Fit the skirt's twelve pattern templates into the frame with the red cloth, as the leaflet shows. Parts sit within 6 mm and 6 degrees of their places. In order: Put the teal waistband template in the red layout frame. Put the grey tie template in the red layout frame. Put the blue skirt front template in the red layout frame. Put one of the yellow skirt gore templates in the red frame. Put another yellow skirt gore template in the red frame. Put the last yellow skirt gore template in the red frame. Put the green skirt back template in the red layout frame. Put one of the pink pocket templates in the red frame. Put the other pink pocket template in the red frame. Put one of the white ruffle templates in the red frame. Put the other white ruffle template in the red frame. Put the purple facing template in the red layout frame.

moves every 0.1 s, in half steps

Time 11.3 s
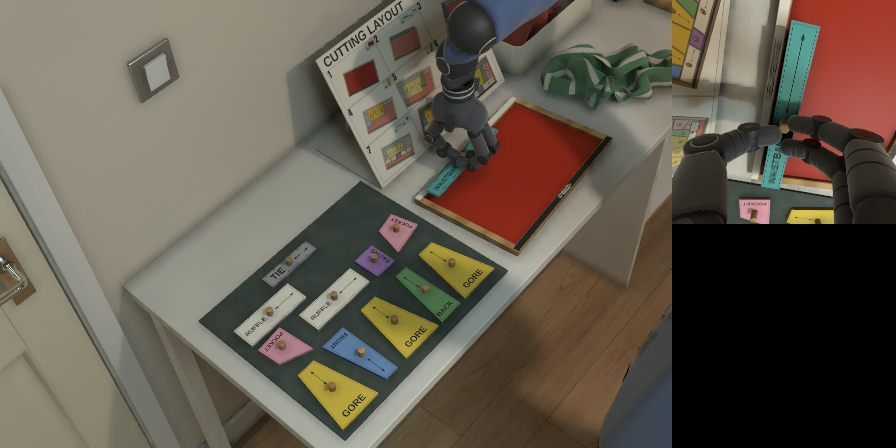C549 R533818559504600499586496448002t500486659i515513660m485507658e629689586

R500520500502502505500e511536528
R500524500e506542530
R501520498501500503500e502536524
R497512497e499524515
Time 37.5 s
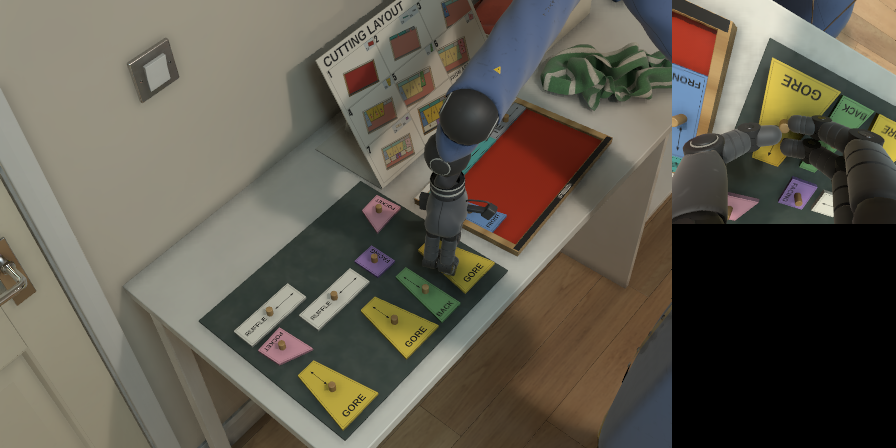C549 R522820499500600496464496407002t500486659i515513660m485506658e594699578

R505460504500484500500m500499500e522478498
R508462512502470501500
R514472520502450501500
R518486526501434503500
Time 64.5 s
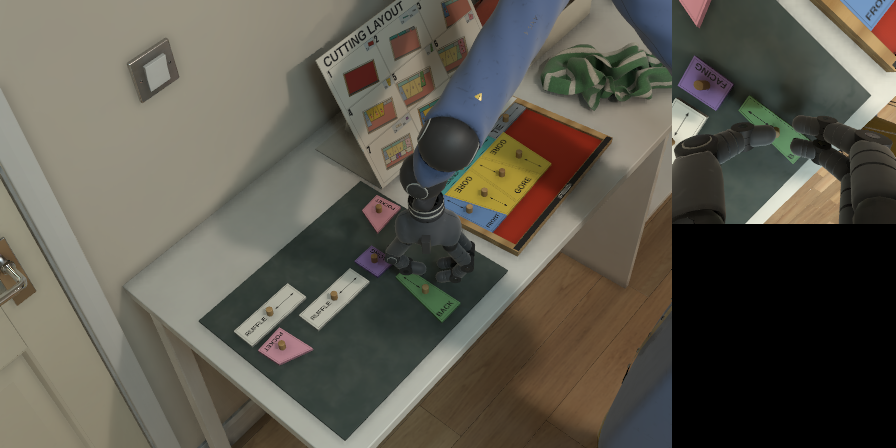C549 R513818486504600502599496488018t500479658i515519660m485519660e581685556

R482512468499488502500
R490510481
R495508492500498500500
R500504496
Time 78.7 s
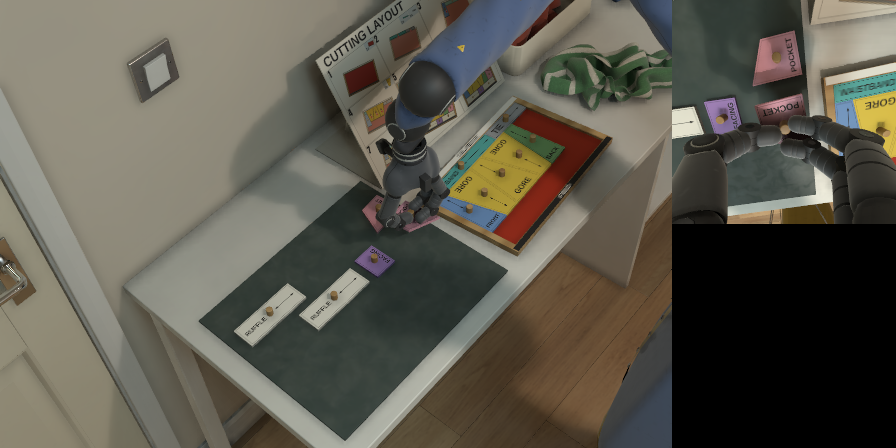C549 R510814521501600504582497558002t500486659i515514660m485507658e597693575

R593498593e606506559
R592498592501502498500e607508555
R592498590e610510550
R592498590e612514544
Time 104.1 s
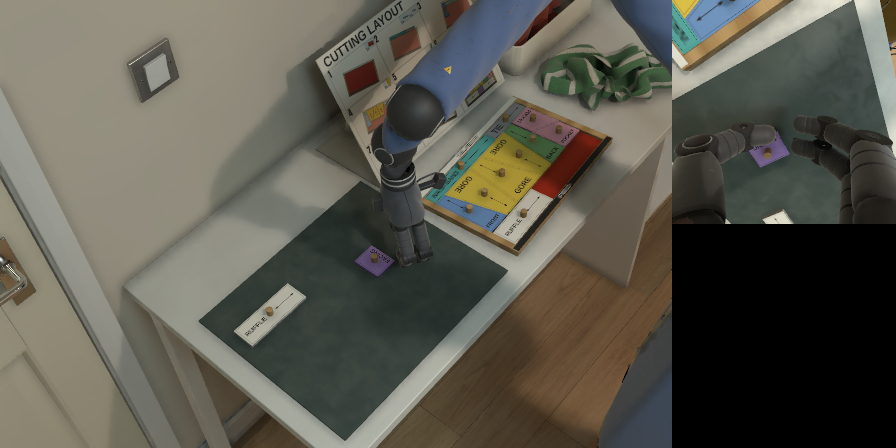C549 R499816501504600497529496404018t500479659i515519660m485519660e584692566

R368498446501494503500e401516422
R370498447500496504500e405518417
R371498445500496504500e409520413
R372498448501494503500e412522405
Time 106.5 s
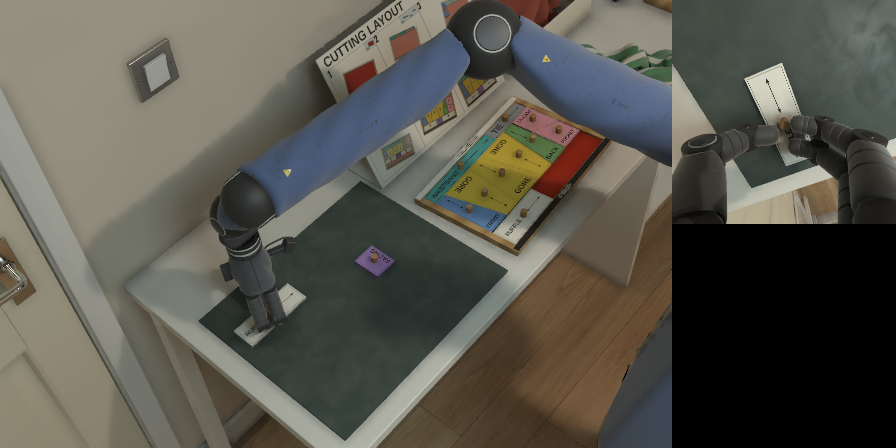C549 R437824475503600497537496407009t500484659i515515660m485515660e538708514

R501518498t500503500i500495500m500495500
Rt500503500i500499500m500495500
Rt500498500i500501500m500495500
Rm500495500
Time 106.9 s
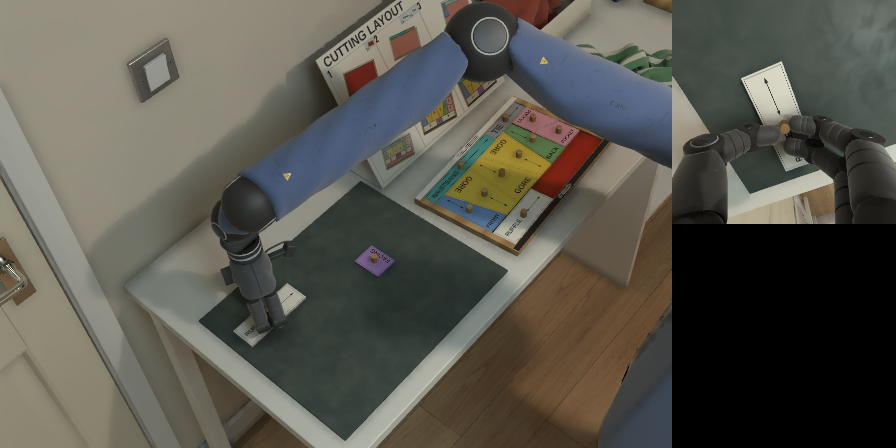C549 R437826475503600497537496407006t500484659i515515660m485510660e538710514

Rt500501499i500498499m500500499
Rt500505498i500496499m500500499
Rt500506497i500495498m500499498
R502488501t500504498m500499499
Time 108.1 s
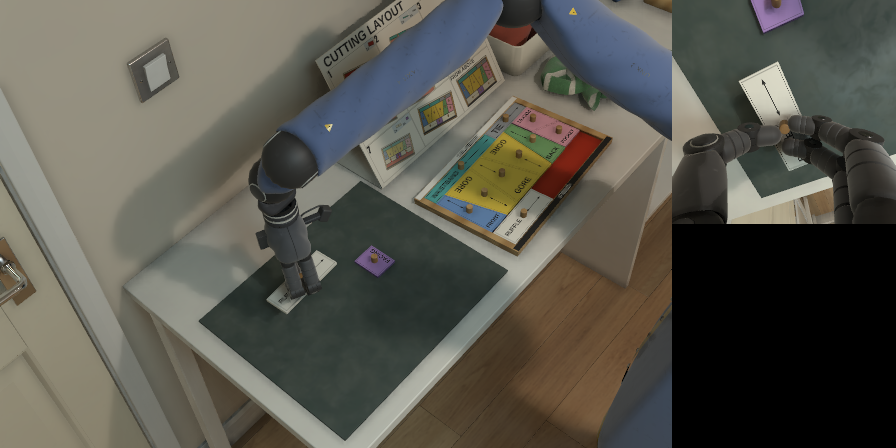C549 R456814486502600498537497407003t500485659i515514660m485508659e551697530

R620496566i500495498e582480607
R620498566499498497500t500505497i500495497e584482602
R620500566m500499499e588484595
R620498566t500506497i500494497m500498499
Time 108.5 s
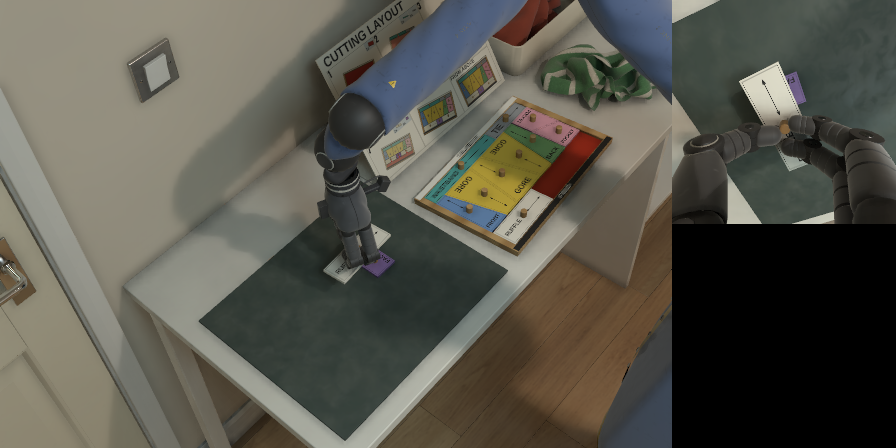C549 R482814501502600497538497407002t500486658i515514660m485507658e570692553

R623498565
R623498565m500499500e599492578
R622500567e604492571
R620498566501498498500e607496568
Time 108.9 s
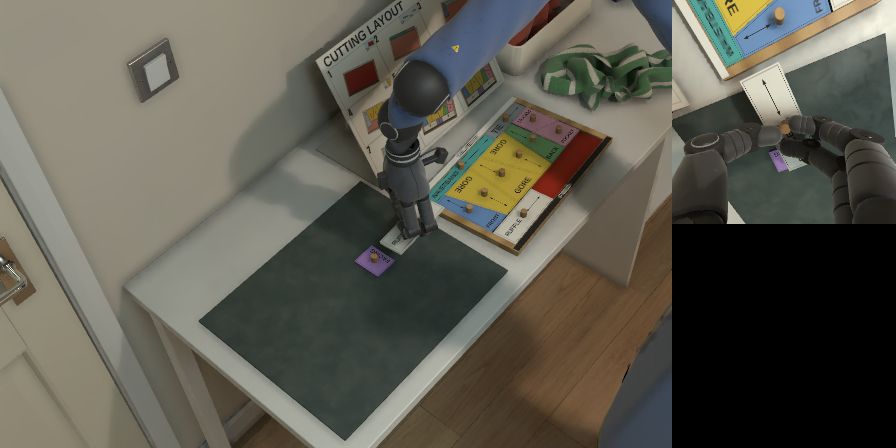C549 R508814516502600497538497407001t500486659i515514660m485506658e593690570

R618498566e608500564
R620500566e614502560
R620500566e619504553
R620498566e623508548
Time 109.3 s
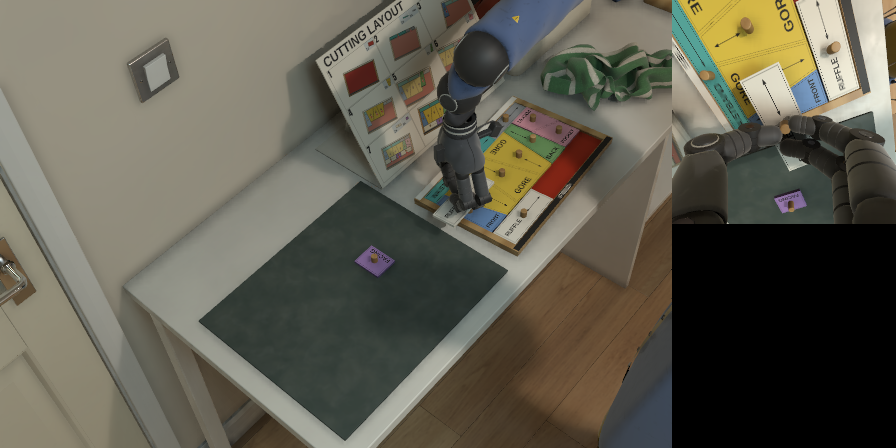C549 R533814531502600497538497408001t500486659i515514660m485506658e619690583

R620498566e627512543
R620498566501498496500e631516538
R620498566e635522533
R619498564e637528528
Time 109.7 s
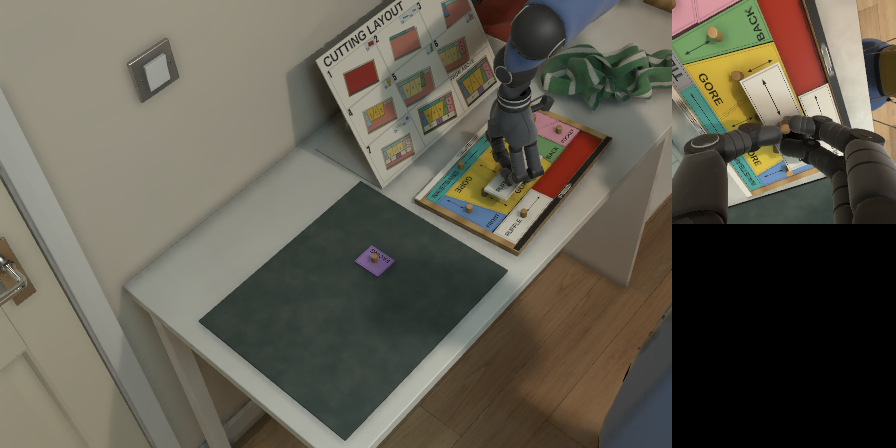C549 R559814546502600498539497408001t500486659i515514660m485506658e648693592

R615498562e635532523
R605500556e624534517
R592500550e610534509
R578504544e593536507
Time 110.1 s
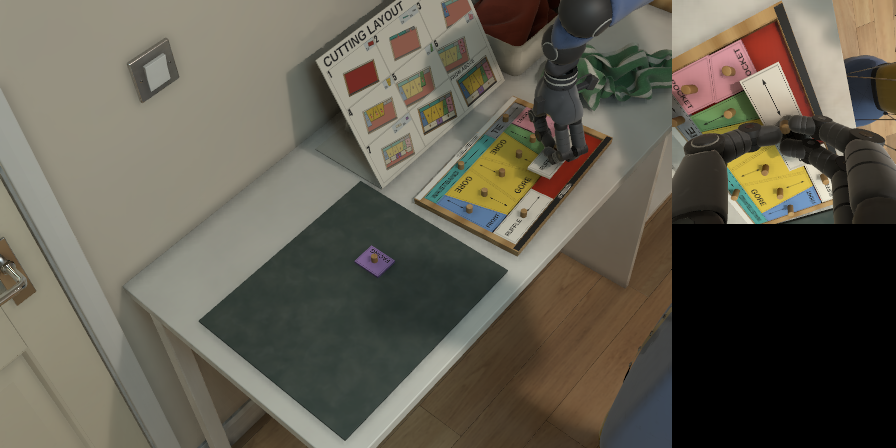C549 R581814559502600497539497408001t500486659i515514660m485506658e676700596

R562508534e571534505
R544510525501498496500e550526504
R530510516e531520503
R516506508501500498500e518514503
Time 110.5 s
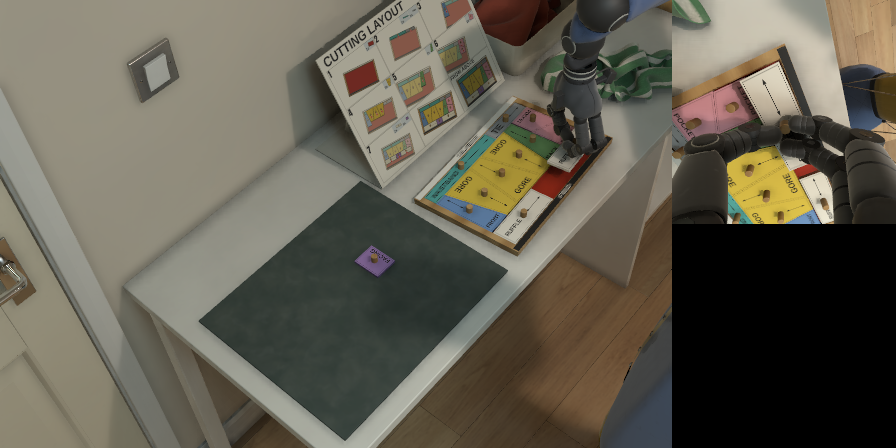C549 R590817564503600497540496408001t500486659i515514660m485506658e688706596

R507504503
hold
hold
hold
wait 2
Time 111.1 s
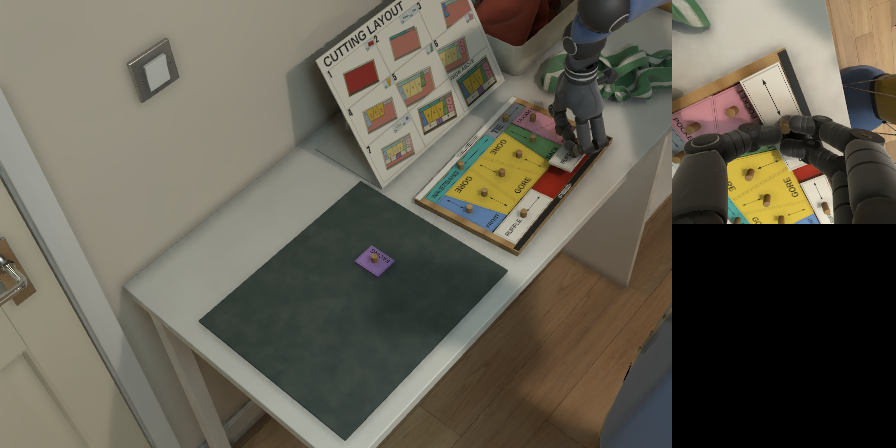C549 R590818564503600497539496408001t500486659i515514660m485506658e689707597

R497496497
hold
hold
hold
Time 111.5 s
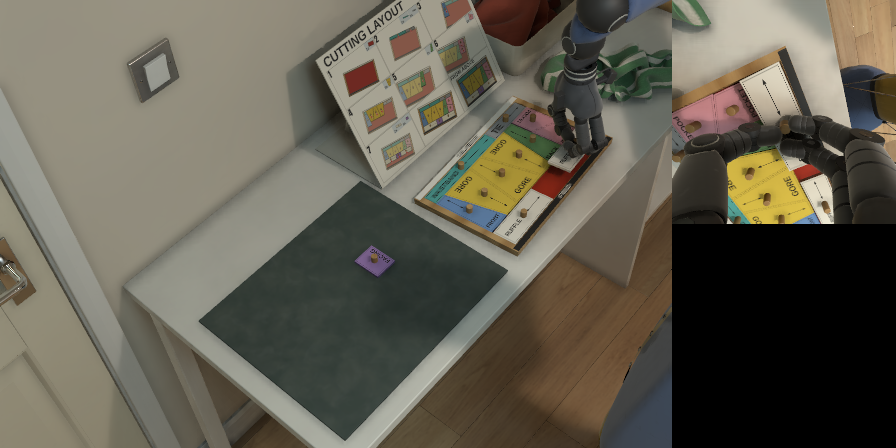C549 R590818564503600497539496408001t500486659i515514660m485506658e689706597

R501512498502502501500
R501524498504504501500
R501526498
R501520498
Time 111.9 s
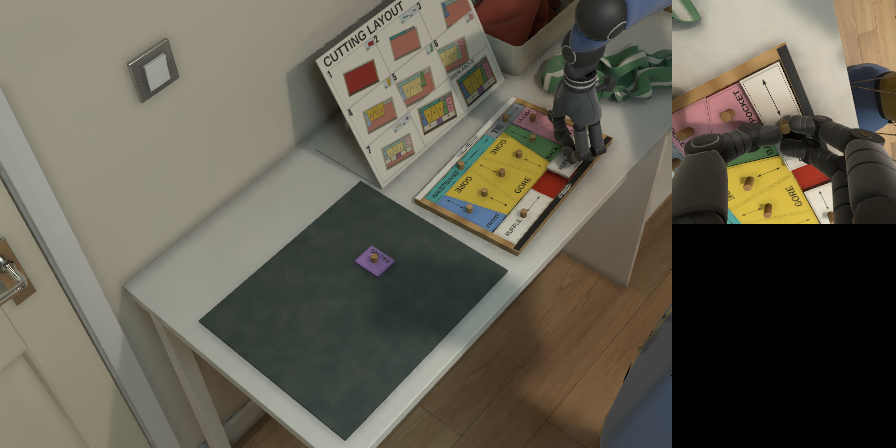C549 R590823565503600499538498407001t500486659i515514660m485506658e687709598

R501510498
R503504499
R503502499
hold
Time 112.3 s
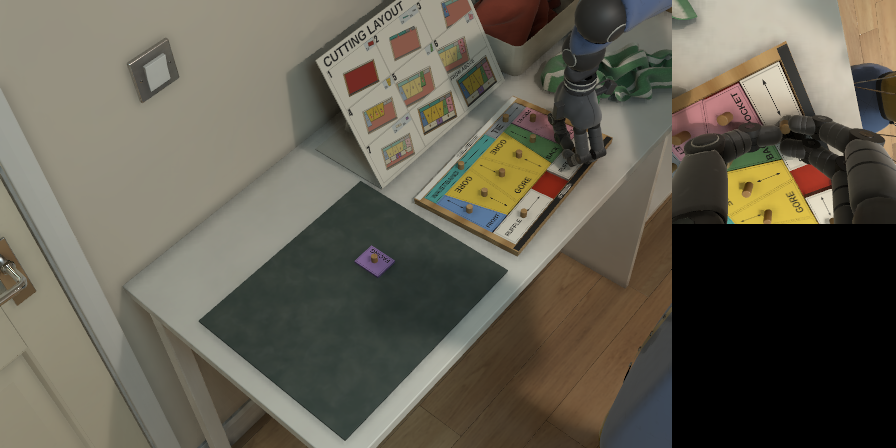C549 R590824565503600499538498407001t500486659i515514660m485506658e688710598

R501500498
R501500498
R501500498
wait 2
R499500497t500502499i500496498
Rt500499500i500499500
R501500498t500498500i500501500m500502500
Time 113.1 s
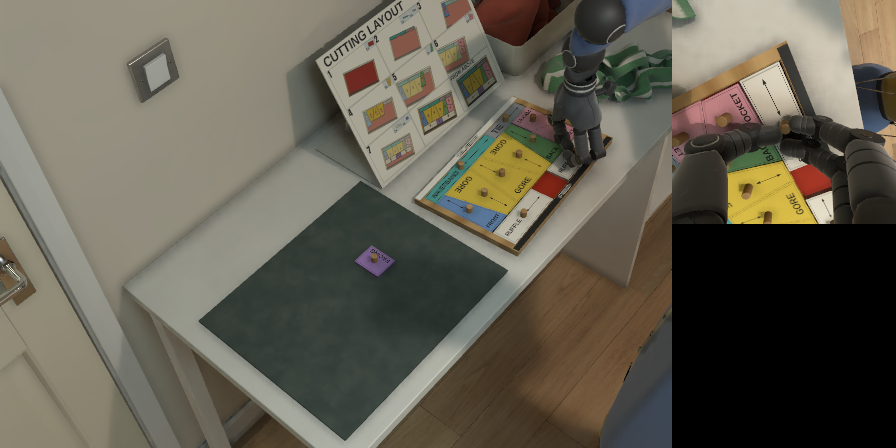C549 R590825565503600499538498407002t500486658i515514660m485506658e687710599

Rt500497500i500503500m500503500
R499492497t500496500i500504500m500505500
R499484497t500493501i500507500m500510501
R499474497t500495500i500503500m500509502e513490494
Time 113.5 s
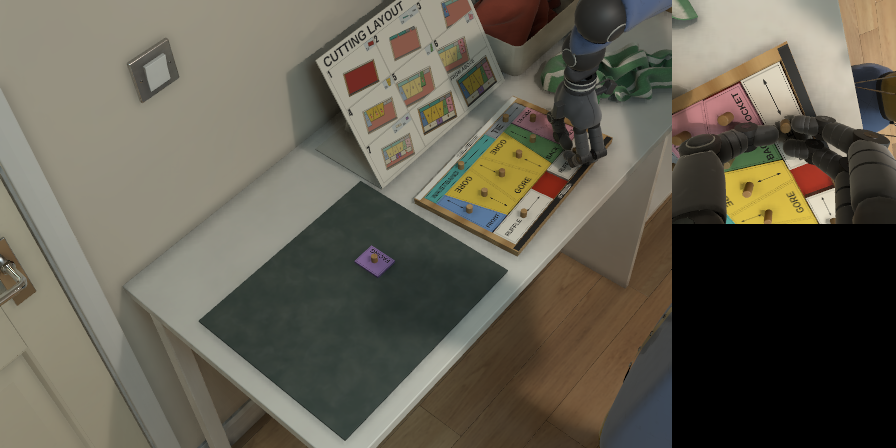C549 R590824565503600499538498407011t500481659i515519660m485512658e688710598

R498468495t500498500m500507502e511488493
R487466489m500504501e496482492
R469470480i500499500e472474494
R441478463500498500500e433468496
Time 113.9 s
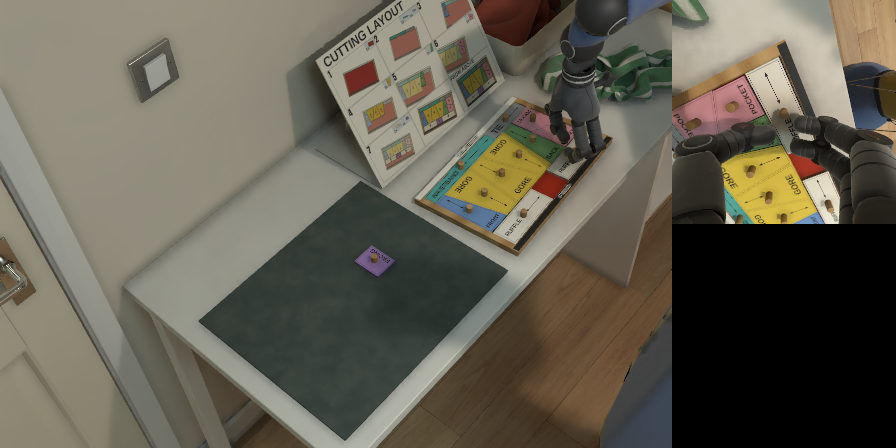C549 R587817563503600499538498407018t500479659i515520660m485519660e685705596

R415488449e398464498
R396494440498498499500e376464494
R390496435e369468490
R387496432499498502500e367476484
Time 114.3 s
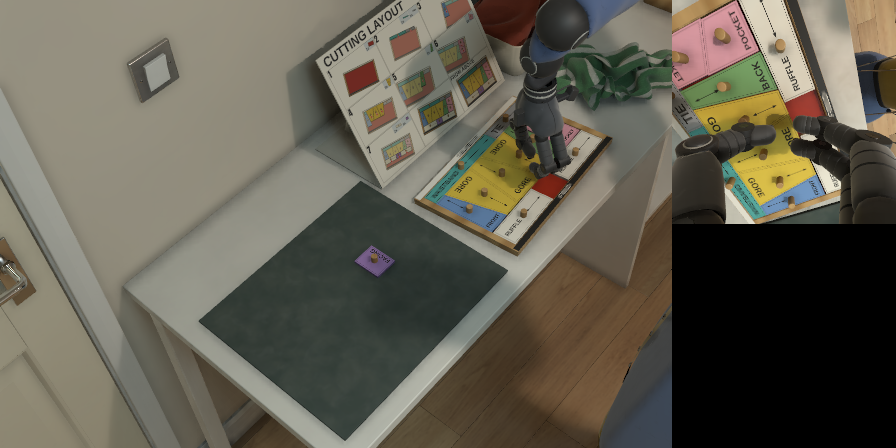C549 R566816551504600499539497408018t500479659i515519660m485519660e658695594

R387496430499496502500e373482480
R387498432e376488477
R387498432499498502500e378492472
R389498433499498502500e382496467
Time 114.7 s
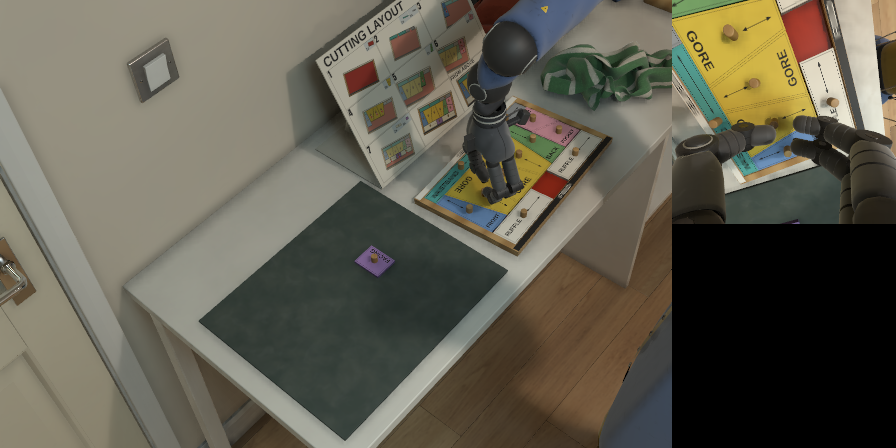C549 R542816536504600499541497409018t500479659i515519660m485519660e629691587

R389496433499498504500e388498462
R388496435499498504500e389502459
R386496434499496502500e390506452
R388498435e394508447
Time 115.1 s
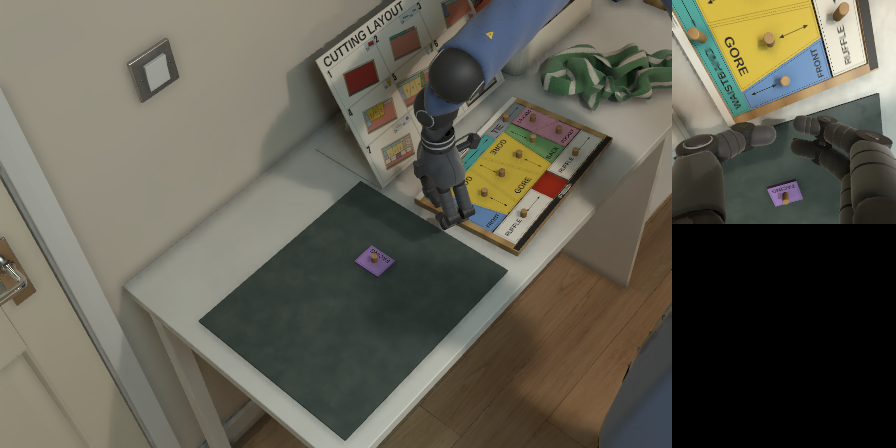C549 R518816522504600498543497410018t500479659i515519660m485519660e603690577

R390498435499498502500e399510445
R399498439e410512449
R411500446499498502500e424512452
R425504455e436514459
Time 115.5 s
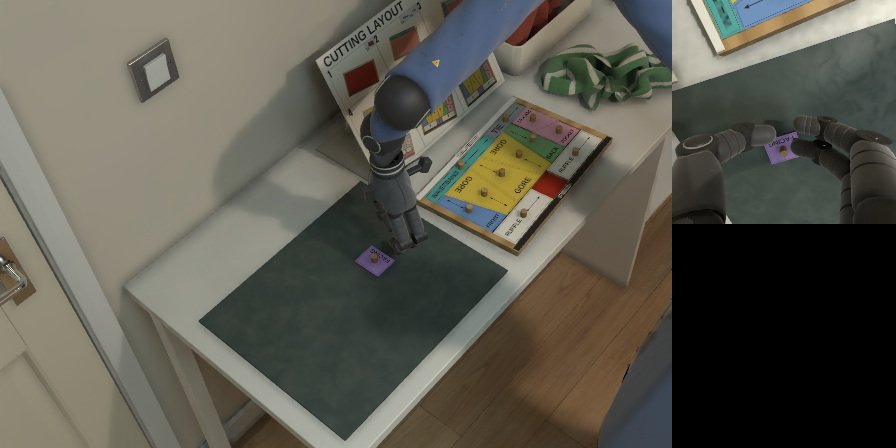C549 R497816509505600498544496410018t500479659i515519660m485519660e583691564

R441510465e448518468
R458514476e463518480
R472514483
R485510490501498503500
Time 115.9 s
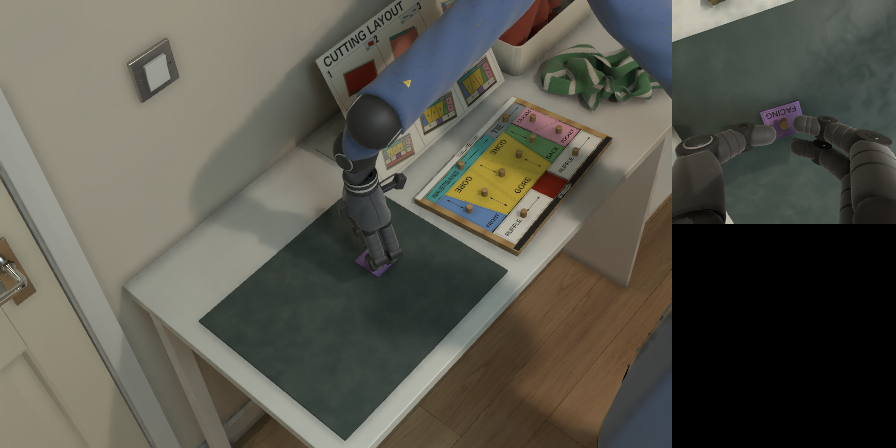C549 R487820503504600498545496411018t500479659i515519660m485519660e574694558

R494506493
R500502496499500502500
hold
hold
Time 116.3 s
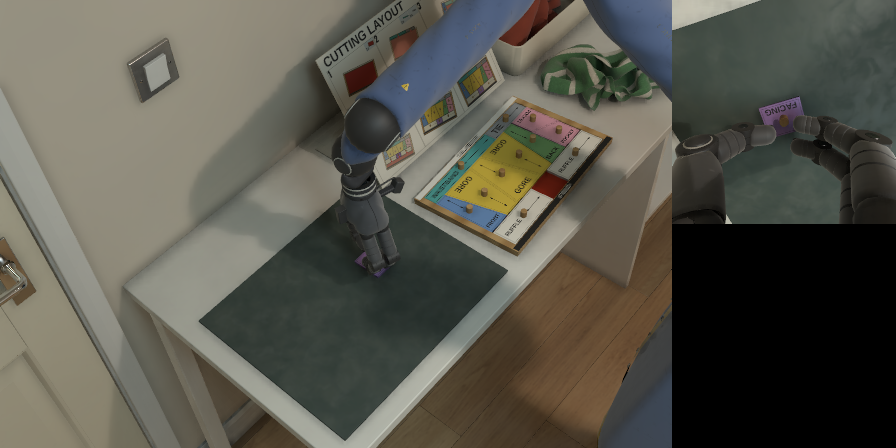C549 R486821503503600498545496411018t500479659i515519660m485519660e573695558

R499498497
R499500497t500505500i500495500m500496500
R499510497m500495500
R501520498t500505500i500495500
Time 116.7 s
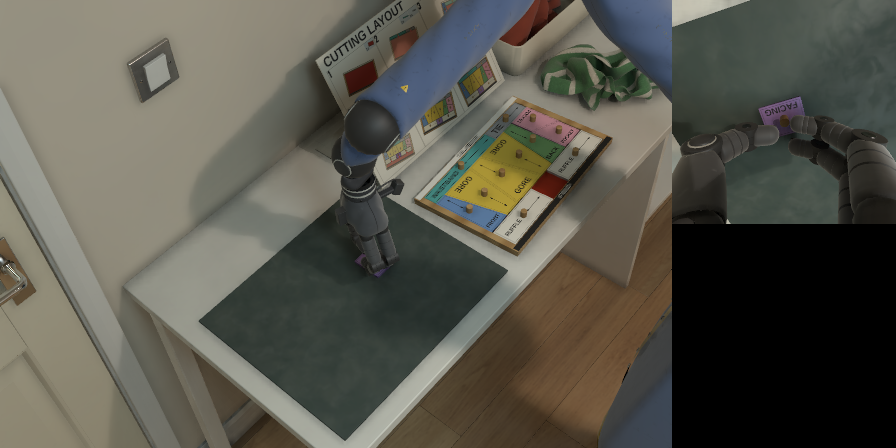C549 R486822503503600498545496411010t500483659i515515660m485515660e573696558

R501522498t500504500i500495500m500495500
R499516497t500503500i500495500m500495500
R499506497t500499500i500499500m500495500
Ri500500499m500495500
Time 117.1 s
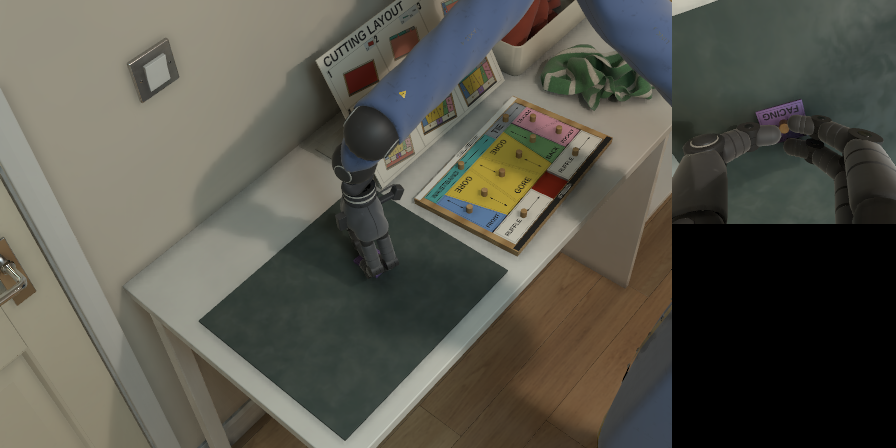C549 R485825503503600498545496411005t500484659i515513661m485510660e571698558

R501500498t500501499i500498499m500500499
Rt500504498i500496498m500500499
Rt500506497i500495498m500499498
Ri500494498m500498499
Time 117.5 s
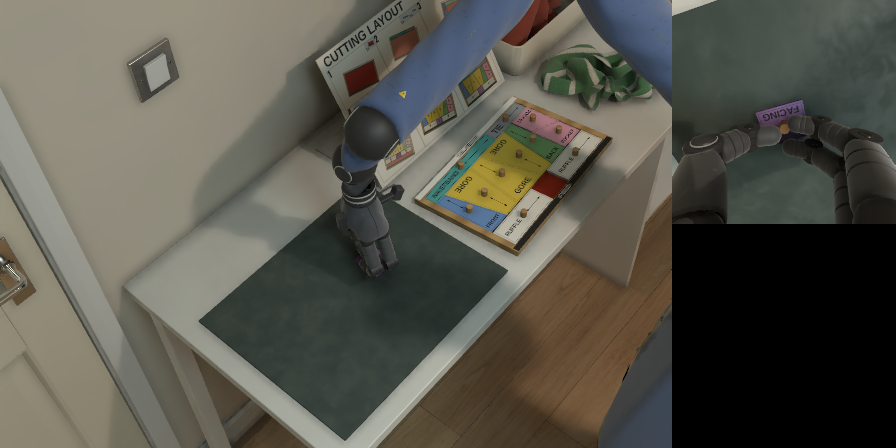C549 R485826503503600498545496411003t500485659i515513660m485509658e572698559

R501490496m500498499
R501478496
R501466498t500506497m500499500
R506458502500502500500i500493497
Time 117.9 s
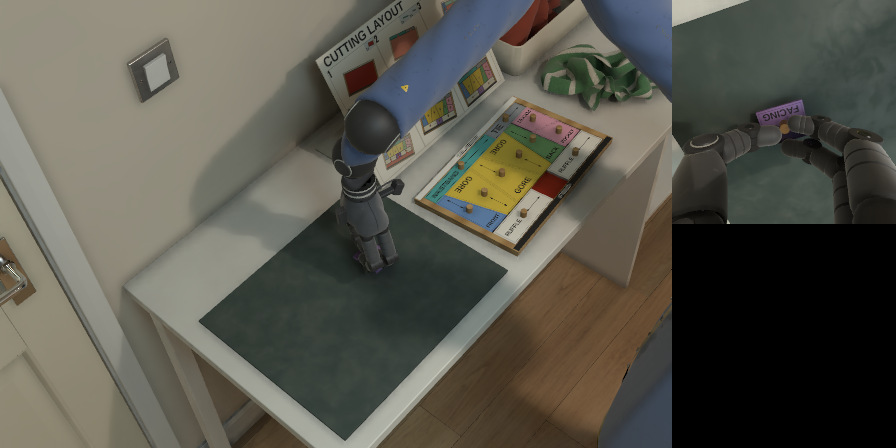C549 R486821503503600497545496411002t500486659i515513661m485507658e573696558

R524458509500512500500e530478511
R548462520500524500500
R578474536502538501500
R601486549502550501500
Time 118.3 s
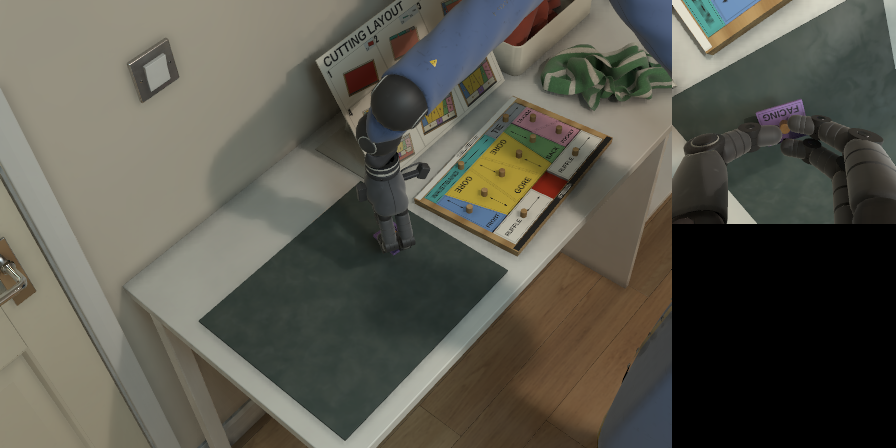C549 R498814509502600498525497403001t500486659i515513661m485507658e584692565

R616494556501558498500e602510581
R620498556499560497500e611510576
R621500554501558498500e614516572
R624500557501560498500e622520569
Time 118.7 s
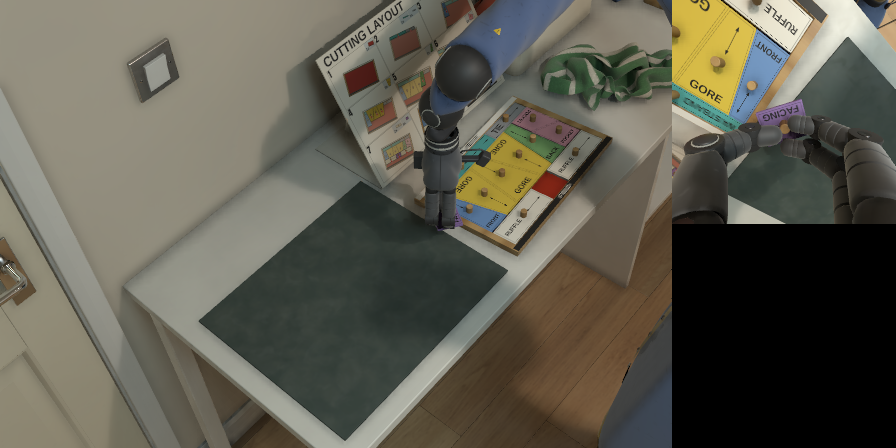C549 R524814522500600497481497402001t500486659i515513661m485507658e608695582

R621498558499560497500e628520563
R621498558499560497500e633524556
R618498555501558498500e634526548
R617498552501558498500e636528540
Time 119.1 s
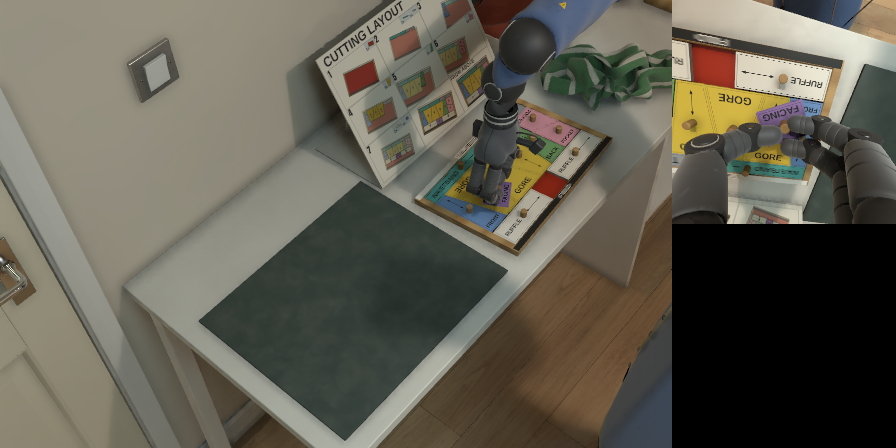C549 R550814535498600497441496420001t500486659i515513661m485507658e637699594

R608498549499552497500e629530531
R595500544499548497500e619532523
R578506536499540497500e598522511
R562508528499532497500e581500496
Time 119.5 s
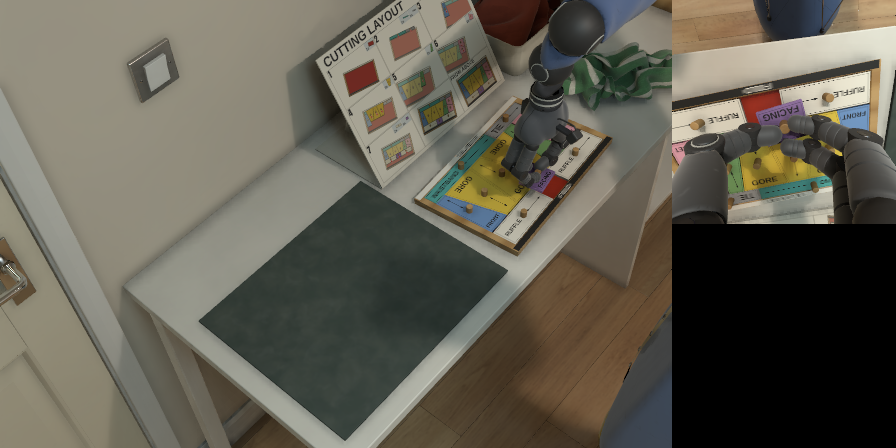C549 R569815545497600496417495444001t500486659i515513661m485507658e663705599

R544508519499522497500e556496493
R529508513501514498500
R516508508501508498500
R507506503501504498500
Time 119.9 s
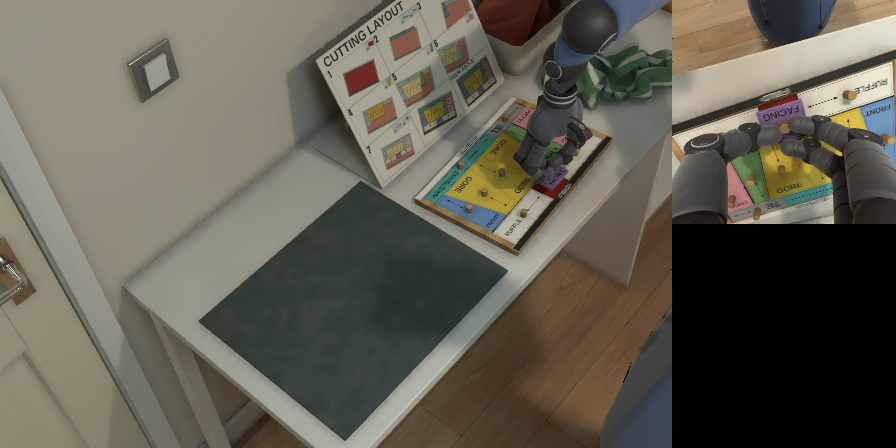C549 R575817548497600496412496452001t500486659i515513661m485507658e672705599

hold
R501498496
hold
hold
